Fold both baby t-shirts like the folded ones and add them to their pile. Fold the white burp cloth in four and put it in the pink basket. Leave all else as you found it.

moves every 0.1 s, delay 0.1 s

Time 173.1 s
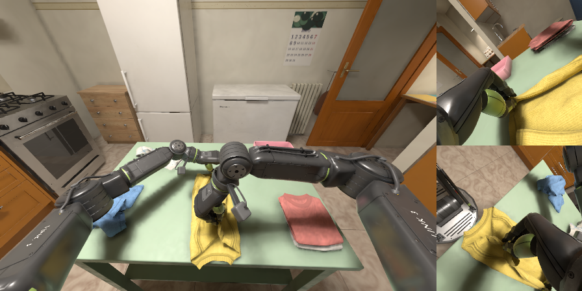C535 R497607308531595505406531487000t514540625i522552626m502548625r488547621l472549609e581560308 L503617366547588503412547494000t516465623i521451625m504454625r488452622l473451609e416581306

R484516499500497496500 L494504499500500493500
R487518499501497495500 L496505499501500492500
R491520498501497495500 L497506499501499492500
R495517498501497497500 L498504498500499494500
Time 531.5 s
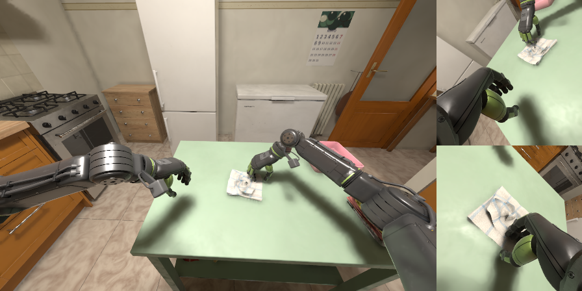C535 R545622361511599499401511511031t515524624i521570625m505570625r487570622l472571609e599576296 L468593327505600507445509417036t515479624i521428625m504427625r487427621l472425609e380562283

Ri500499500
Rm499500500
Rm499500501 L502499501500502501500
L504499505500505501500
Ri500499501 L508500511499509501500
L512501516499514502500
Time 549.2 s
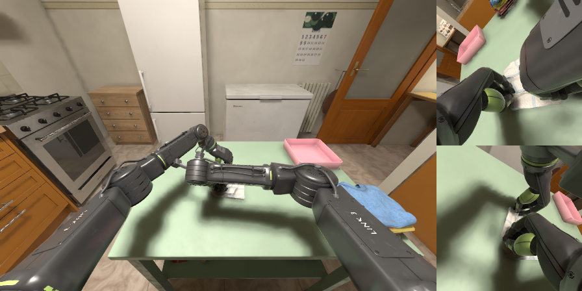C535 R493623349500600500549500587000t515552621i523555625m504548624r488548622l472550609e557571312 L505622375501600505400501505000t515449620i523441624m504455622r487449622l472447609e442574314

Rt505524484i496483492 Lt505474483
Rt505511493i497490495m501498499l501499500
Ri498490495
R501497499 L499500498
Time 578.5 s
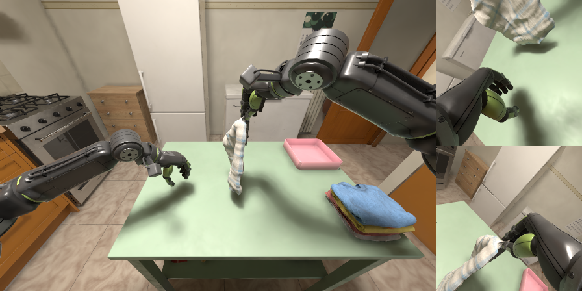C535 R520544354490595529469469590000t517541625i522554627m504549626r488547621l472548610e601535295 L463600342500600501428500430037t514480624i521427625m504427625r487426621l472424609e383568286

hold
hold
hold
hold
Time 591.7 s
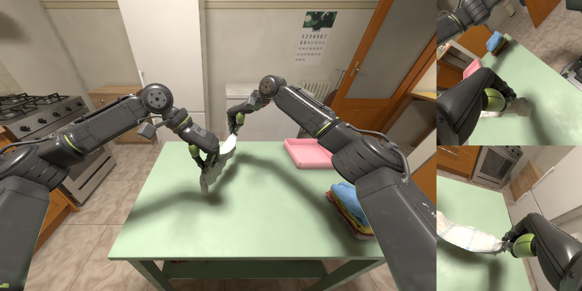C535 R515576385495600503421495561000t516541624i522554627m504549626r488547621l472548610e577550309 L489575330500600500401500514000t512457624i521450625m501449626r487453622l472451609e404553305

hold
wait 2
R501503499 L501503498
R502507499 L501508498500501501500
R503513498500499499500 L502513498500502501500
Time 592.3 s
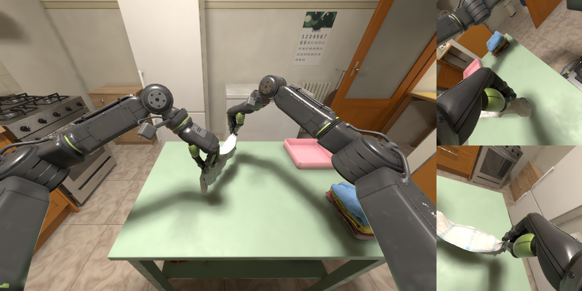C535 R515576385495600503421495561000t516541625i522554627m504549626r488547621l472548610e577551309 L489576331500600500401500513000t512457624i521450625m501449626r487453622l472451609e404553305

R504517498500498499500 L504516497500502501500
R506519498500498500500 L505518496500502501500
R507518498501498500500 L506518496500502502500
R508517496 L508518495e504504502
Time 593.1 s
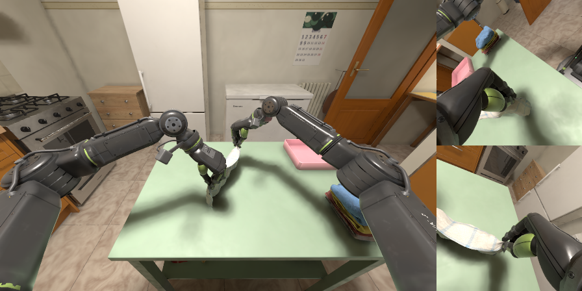C535 R521592383496600503419495559000t516541624i522554627m504549626r488547621l472548610e584560307 L494591328495600501402495517000t512457624i521450625m501449626r487453622l472451609e407559306

R511515493 L512515494
R511515493 L511515493500500502500
R511515493 L511515493501500503500
R511514494 L512514493501500503500
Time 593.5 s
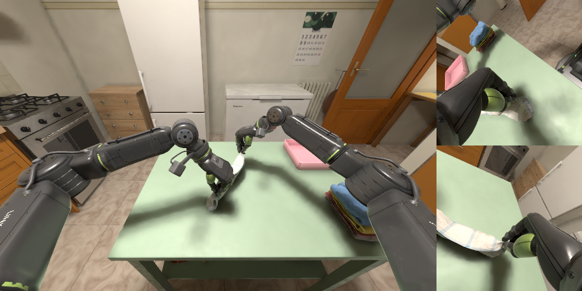C535 R525599380496600503419495559000t516541624i522554627m504549626r488547621l472548610e589565304 L499598326491600501402491517000t512457624i521450625m501449626r487453622l472451609e411561308

R512514493 L512514493501500503500
R512514493e511504494 L512514493501500503500
R512514493e510505494 L512515493501500503500e515502506
R512513493e509507494 L512514493500500503500m504513493
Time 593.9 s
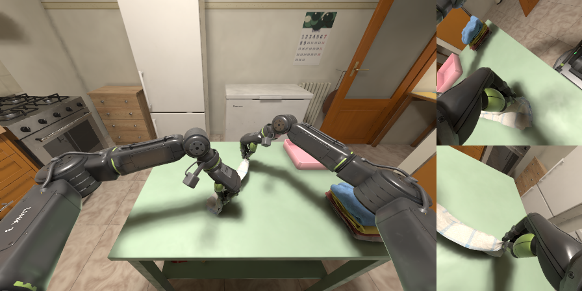C535 R530605378496600503419495559000t516541624i522554627m504549626r488547621l472548610e594568301 L504605323486599502402486517000t512457624i521450625m501449626r487453622l472451609e416563310

R511513493 L512513494501500503500
R512514493 L512514493501500503500
R513514493 L513514493501500503500
R513512492 L514512492
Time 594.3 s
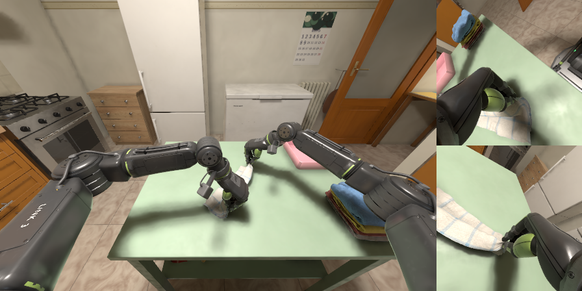C535 R536611376496600503419495559000t516541624i522554627m504549626r488547621l472548610e598570298 L509611321482598503403481517000t512457624i521450626m501449626r487453622l472451609e422563312

R514510492 L514511491500500501500
R514509492 L514510492
R514509491 L514509492
R512506493 L512506493
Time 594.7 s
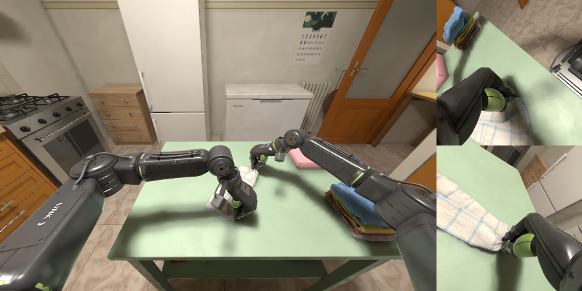C535 R542616373496600503419495559000t516541624i522554627m504549626r488547621l472548610e603573294 L515616318479598503404479517000t512457624i521450626m501448626r487453622l472451609e428565314

R509504494 L509503494
L504501496
hold
hold
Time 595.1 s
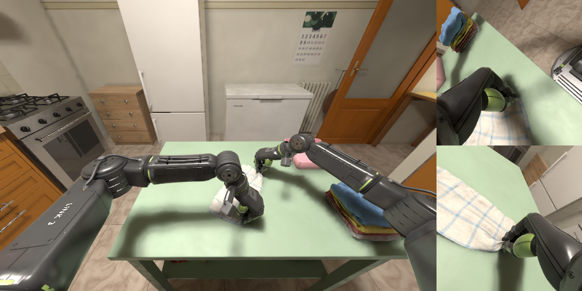C535 R546619370496600503419495559000t516541624i522554627m504549626r488547621l472548610e605574291 L520618316479598503404479516000t512457624i521450626m501448626r487453622l472451609e432567314

hold
hold
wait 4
R498500499499500499500 L499500499
R498503499499499498500 L499501499500500499500
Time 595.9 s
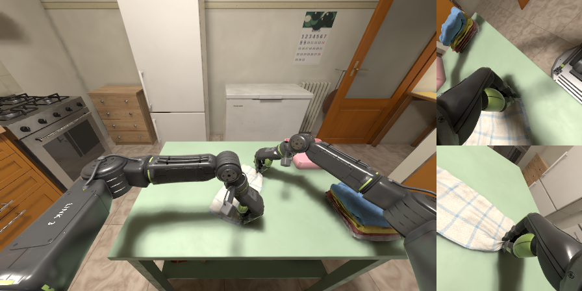C535 R546619371496600503419495559000t516541624i522554627m504549626r488547621l472548610e605574291 L520618316479598503404479517000t512457624i521450626m501448626r487453622l472451609e432567314

R499505499499498498500 L499503499500500498500
R499507499498498497500 L500503499500500498500
R498508499498498497500 L500502499500501498500
R499504500499498498500 L500501499
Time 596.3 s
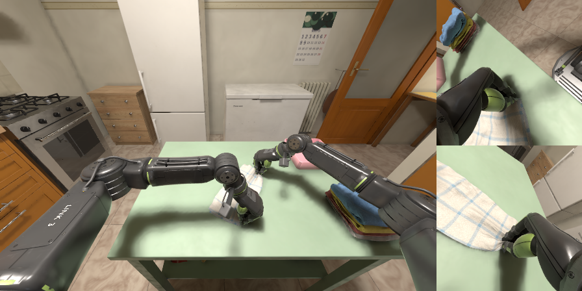C535 R546622370499600500418499557000t516541624i522554627m504549626r488547621l472548610e604574292 L520620316482598503403481517000t512457624i521450626m501449626r487453622l472451609e431568314

R500501499 L499500498500500499500
hold
hold
hold
R500502499t504537480i496476489m501490494r500503501l500503500 L500499499t508465480i497521490m504510494r500498500l499498500
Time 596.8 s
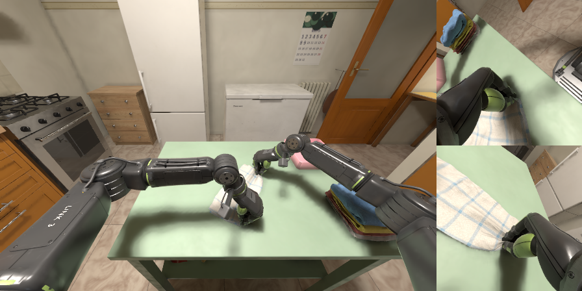C535 R546622371500600500417500556000t516541624i523554627m504549626r488547621l472548610e603574293 L520620315483598503403482517000t512457624i521450626m501449626r487453622l472451609e431569314

R500503499t501515493i498496498m500504498r500509501l498513501 L501499499t505487493i499503497m503498498r500492500l498490501
R501503499t499486500i499514499m500523502r498527502l499525501 L502499499t503515500i500482500m500481500r499474502l498477501
Rt498475501i499521499m500524500r499526500l501525500 L502500498t503525501i500476501m500477500r499475500l500478500
R501501499t499472500i499522498m500521499r500519499 L503500497t504529501i499478499m500480499r501482500l502483499
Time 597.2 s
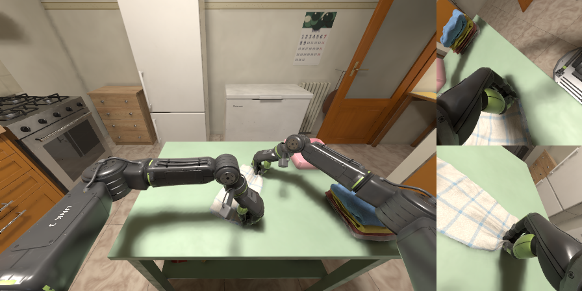C535 R546623371500600500417500556006t516539624i521559626m504561626r486564623l470566611e603575293 L521620315483598503403482517005t513461623i521443625m503438626r487437623l470436611e431569314

R501501498t500484500i499518498m500517498 L504499497t501517500i499486499m501491499r501492498l502492499
Rt500496499i499512498m500511498r501502499l500503499 L505499497t500505500i500495500l501494499
R501500498m500507499l500501499 L505499496
Ri500501500m500503500 L505499496l500498500
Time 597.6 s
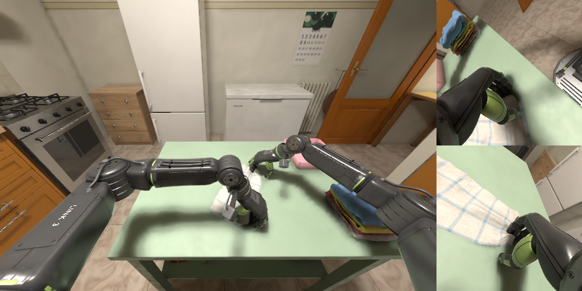C535 R546623370500600500417500556049t515517624i520581624m504580624r487576622l472577609e603575292 L523620314483598503403482517044t515483624i521424625m504424625r487424621l472423609e433569314

Ri500495501m500496501 L506499496t500499500i500501500
R500499499t500501501i501493502m500494502 L507499496
Rm500494502 L507499495
R501500498i500496501m500495501 L506499495e507497501
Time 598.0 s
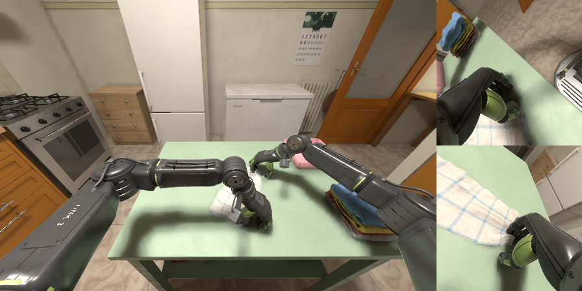C535 R547623370500600500417500556045t515518624i521578625m504578625r487576621l472578609e604575292 L526620313483598503403482517043t515482624i521425626m504424625r487424621l472422609e436569314

Ri500497500 L506499496
R501501498i500497500 L506499496
R501499498 L506497496
R500491498 L504490497
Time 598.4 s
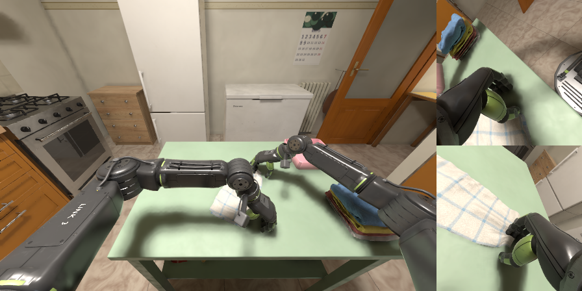C535 R547623370500600500417500556041t515519625i521575626m504574625r487576621l472578609e604575292 L529621311483598503403482517042t515482624i521425626m504424625r487424621l472422609e439569315

R499482498499501499500t500500499 L502480499
R499471498500503500500i500501500m500501500 L500472500500497499500
R501467496500506500500e507482499 L496468501500494498500
R505470491500511500500t500499500e513484492 L489472504500491496500
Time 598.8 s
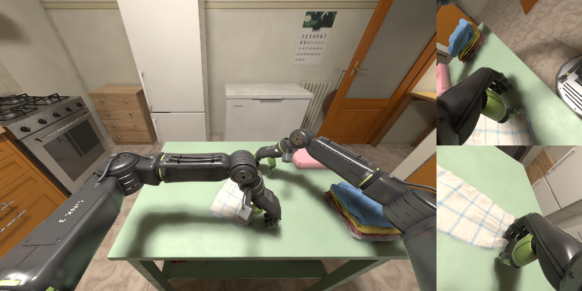C535 R548615369500600499419501558040t515519624i521574626m504574625r487576621l472578609e605572292 L530612311484599503402483514042t515482624i521425626m504424625r487424621l472422609e440565315

R508477484501515500500i500501500m500501500e518487486 L482478507500488495500
R511482478501516500500e522491479 L475484511499486495500
R511486475500516501500 L470486513499485495500
R509489474500516501500 L468488514500486495500
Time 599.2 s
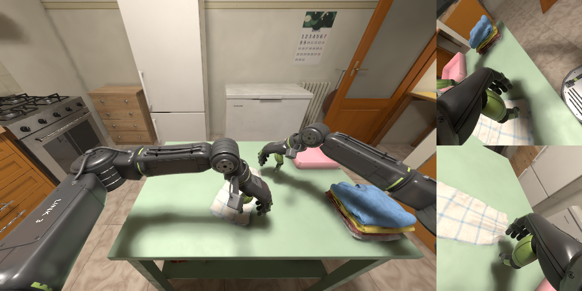C535 R552605362501600500433500574042t515518624i521575626m504575626r487576621l472578609e612566286 L522603315490600500401490496042t515482624i521425626m504424625r487424621l472422609e430561314

R505492475500517500500 L468490514501486496500e463497489
R502494476499517500500 L467492514501486498500e465496488
R501494477499516500500 L466492515500486498500e469496487
R500496477500516500500 L464493515500486499500e467496485
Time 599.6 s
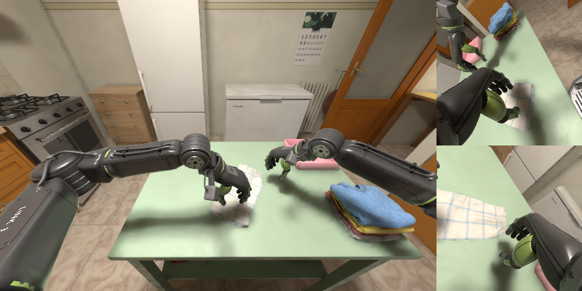C535 R555603352500600500453500588043t515518624i521575626m504575626r487576621l472578609e619564278 L508600321496600499403496475042t515482624i521425626m504424625r487424621l472422609e414560310

R499495477500517500500 L462492516501486499500
R498496477500516501500 L461493516501487499500
R498496477500515501500 L460494517501487499500
R497498478499515500500 L460497516500488499500
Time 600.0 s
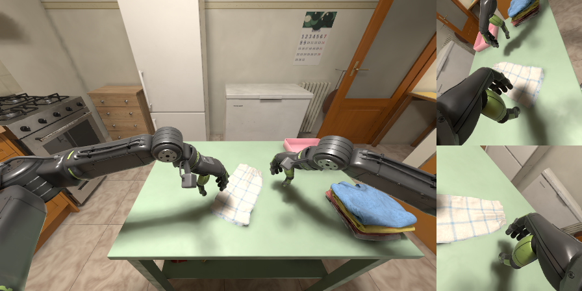C535 R555601343500600501476499597043t515518624i521575626m504575626r487576621l472578609e622563273 L492596329498600499410498456042t515482624i521425626m504424625r487424621l472422609e400558303

R497498479499514500500 L461497516500489499500
R497498483500511500500 L468498513501491499500
R498499488500508500500 L477498509501493500500
R498499493 L488499504500496500500
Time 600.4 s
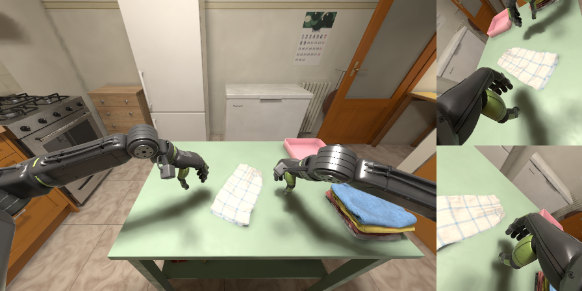C535 R554600335500600501494499600043t515518624i521575626m504575626r487576621l472578609e623563273 L478595335500600500418500443042t515482624i521425626m504424625r487424621l472422609e389559294

L496499501
hold
hold
R497499500t500501500i500499500m500499500r500499500l500499500 L506499503t500497500i500502500r500501500l500501500
R494499501500501500500 L512500507500501500500t500492499i500505499m500501500
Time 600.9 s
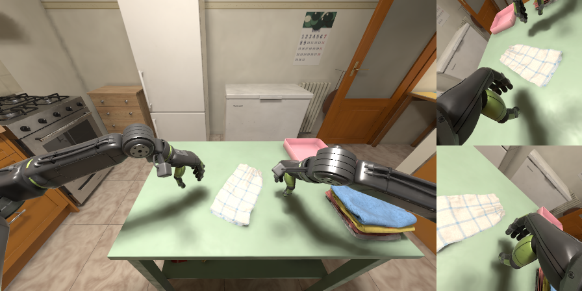C535 R554600334500600500496500600043t515518624i521575626m504575626r487576621l472578609e623563273 L476595336500600500419500441042t515482624i521425626m504424625r487424621l472422609e388559292

R492500503500502501500e494498509 L518501512t500496499i500502499e517498516
R489501504 L523502516499501499500t500501500i500499500m500501501e521499518
R488501504500501501500 L526503516499501499500e522501518
R487503504500502502500 L526506515499501499500
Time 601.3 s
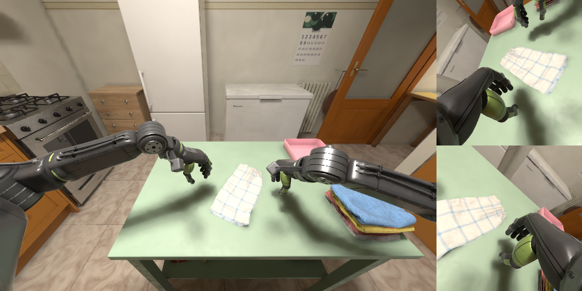C535 R550601336499600500498500600041t515519624i521574626m504574625r487575621l472577609e620563277 L483596341500600499419500442036t515477624i521428625m504425625r487425621l472423609e394559298

R487503505501502502500 L526508515499501499500m500501500
R486504505501502502500 L525509514499501499500t500501500
R485505505500502502500 L525510513499502499500
R485506505500502501500 L524512513
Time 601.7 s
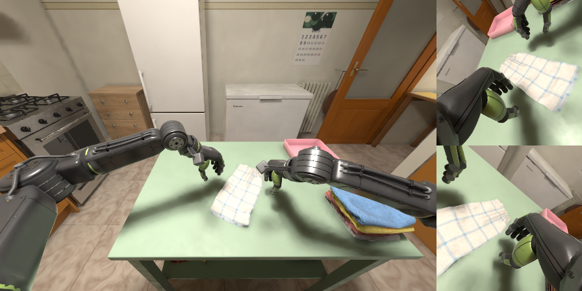C535 R544603338496600501501499600041t515519624i521574626m504574625r487575621l472577609e617565281 L494600348502600496418499443039t515480624i521426625m504426626r487425621l472423609e405561305

R485508506500502501500 L524514511500501498500
R485510506501502502500 L524516509499501498500
R485514505501502502500 L522519507
R485518505 L519521505500501499500
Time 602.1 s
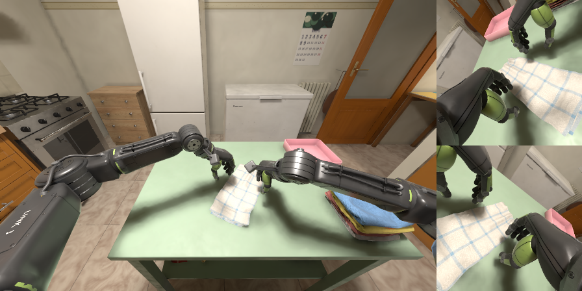C535 R538607341494600501504499600041t515519624i521574626m504574625r487575621l472577609e612568286 L505606353503600494416500445040t515481624i521426625m504426626r487425621l472423609e415565310

R488518504 L514518503
R492514503 L508513502e508504502
R496507500 L503507500
R498501499
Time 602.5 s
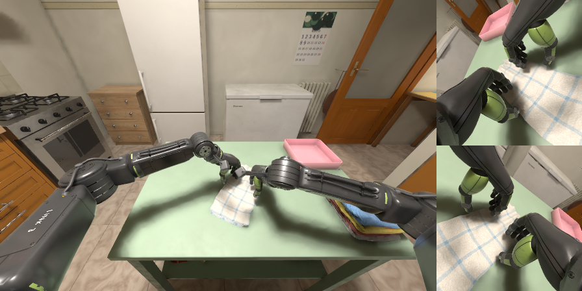C535 R533615343493600501505499600041t515519624i521574626m504574625r487575621l472577609e608572289 L511615355504600494416500446040t515481624i521426625m504426626r487425621l472423609e421569311

hold
hold
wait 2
R499500499 L500500498
R499503498500499500500 L500503497
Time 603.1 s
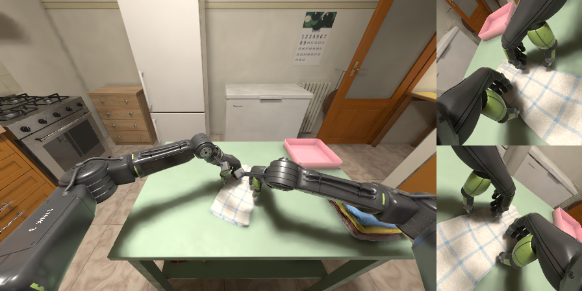C535 R533615343493600501505499600041t515519624i521574626m504574625r487575621l472577609e608572290 L512615355504600494416500446040t515481624i521426625m504426626r487425621l472423609e422569311

R499506498 L500506495500502500500
R499508498500498500500 L500508493501503500500
R498510498500498500500 L500509494
R498511498500498500500 L500511497500501500500
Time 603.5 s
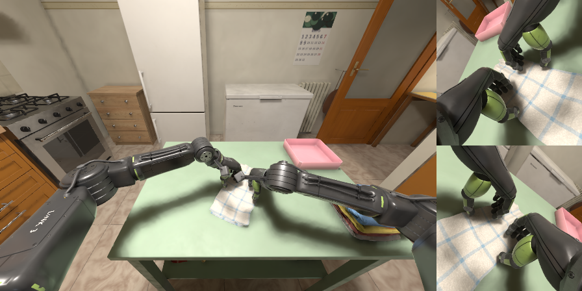C535 R533618342493600501503499600041t515519624i521574626m504574625r487575621l472577609e608574289 L512618353504600495415500448040t515481624i521426625m504426626r487425621l472423609e421570311

R499512498 L500511498
R500512499 L500511499500501500500
R499511499 L500510499
R499510499 L499510498
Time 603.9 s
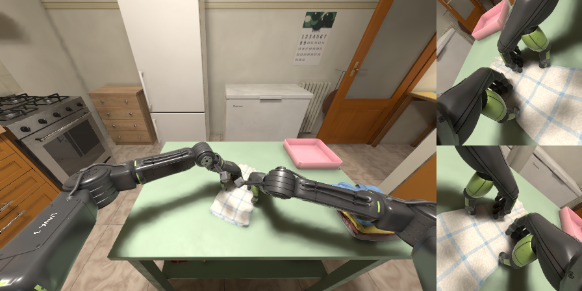C535 R532623342493600501501499600041t515518624i521574626m504574625r487575621l472577609e608576288 L513622353504600495414501449040t515481624i521426625m504427625r487425621l472423609e422573311

L498509499
R500508499t501501501 L498507500m500498501
R500506499 L499506500
R500505499t502501501
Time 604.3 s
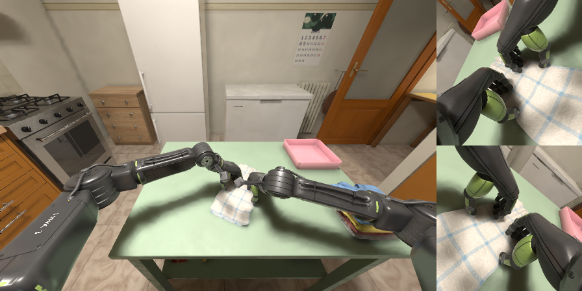C535 R532623343493600501501499600041t514519624i521574626m504574625r487575621l472577609e608577289 L513622354504600495414501449040t515481624i521426625m504426625r487425621l472423609e422573312

R500504499 L498505499t500499501
Rm500501500 L498504499
R500504499
R500503499
L499503500m500498500
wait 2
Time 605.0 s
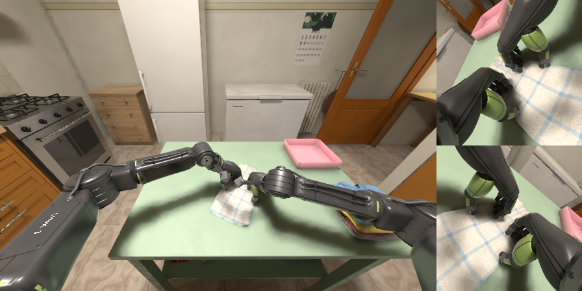C535 R532623343493600501501499600040t514519625i521574626m504575625r487575621l472577609e608577289 L512622353503600495414500449039t515480625i521426625m504426625r487425621l472423609e422573311

Rt502501500 Lm500498501
hold
Rm500500501
hold
Rt503501500 Lt500500499
Lm500499500
hold
Lm500499501
R500503499499500500500t501500499m500501500 Lt499499500
R500504499498500500500 L499503499499500501500
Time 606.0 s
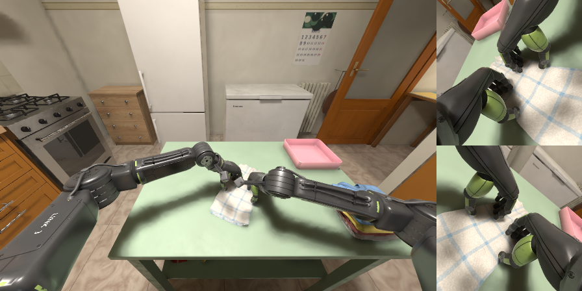C535 R532623343493600501501499600040t516520624i521574626m504574625r487575621l472577609e608577289 L513622353504600495414501449040t515481624i521426625m504426625r487425621l472423609e422573311

R500503499498500500500
R500503499498500500500t499500500
L498504498t500499500
R500503498m500502502 Lm499498501
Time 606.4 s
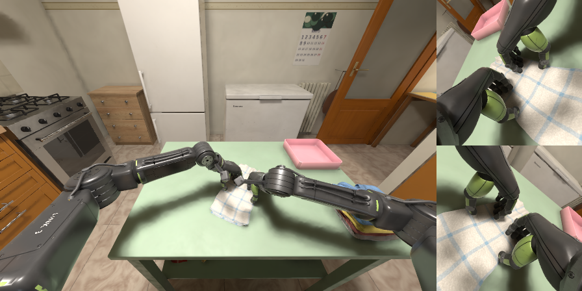C535 R532623343493600499501501600039t516520624i521574626m504573624r487575621l472577609e608577289 L513622353503600495414500449040t515481624i521426625m504426625r487425621l472423609e422573311

Rt499500501m500503502
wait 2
Rm500503502
Rt499499500 Lt500500501
Rt499505500i500494500m500496501r500495500l500494500 Lt500496501i500505500m500504501r500504500l500504500
hold
